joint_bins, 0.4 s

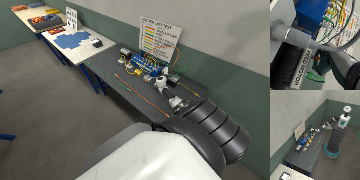R joints 5 34 54 -67 -47 41, 391 -683 121, -22 -95 -23, 96 -25 12, 1, tips 14 36 105, 19 59 106, 6 45 62, -10 43 56, -22 41 51. Torso joints 438. Base. Head -33 55. Camera 49 -40 731, 48 -31 -82, -54 -84 0

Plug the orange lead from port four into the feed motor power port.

128 129 130 131 128 125 1 128 128 128 128 128 128 128 128 128 128 128 128 128 128 128 128 128 128 128 128 128
